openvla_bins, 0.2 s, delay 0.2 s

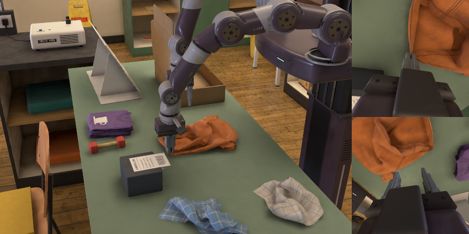R 17 -55 1587, 2 88 47, -100 5 -7, 57. L -20 110 1483, 0 84 54, 96 -15 23, 3. Base. Camera 815, -1 -89 -47

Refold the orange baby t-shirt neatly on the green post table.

128 131 127 128 150 139 147 128 128 128 131 127 130 5 128 128 128
